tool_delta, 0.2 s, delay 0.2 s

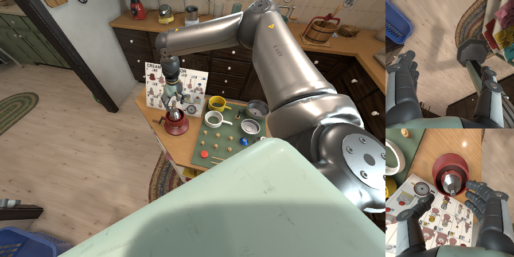R -97 529 497, -3 100 0, -90 -3 -44, 63, tips 0 -41 145, 23 39 147, 0 40 147, -23 39 147. L -524 376 -22, 0 100 0, 88 0 48, 126, tips 0 76 145, 23 -74 147, 0 -74 147, -23 -74 147. Base. Head -29 57. Camera 740, 0 84 54, 100 0 0

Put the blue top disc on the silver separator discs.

R563434493501501502501t500500500i500500501m500500500r500500500 L500501500500500500500 B500500500
